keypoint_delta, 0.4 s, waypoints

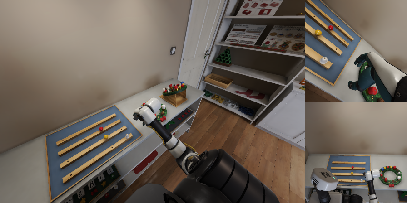R -77 548 469, 0 100 1, -71 -1 70, 58, tips 15 10 124, 24 83 126, 7 83 125, -10 40 66, -21 39 59. Base. Camera 1473, 1 62 78, 100 -2 0

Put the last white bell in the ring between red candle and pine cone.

R421512426515501519485501476t500500500i500501500m500500500r500500501l500501499 B500500500
